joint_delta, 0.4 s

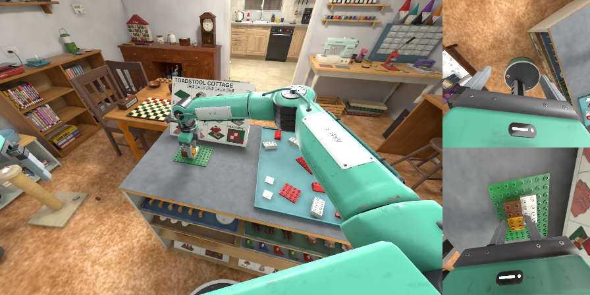R joints 94 9 -107 67 -80 76 -8, 684 -1 45, -1 0 -100, 91 -42 0, 43. L joints 110 77 -86 124 108 -107 73, 416 380 264, -1 0 -100, 39 -92 0, 110. Torso joints 623. Base. Camera 136 -16 560, 71 -16 -68, -22 -98 0

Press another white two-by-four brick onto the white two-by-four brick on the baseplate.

R536519502524523518499500 L500500500500500500501500 B500500500
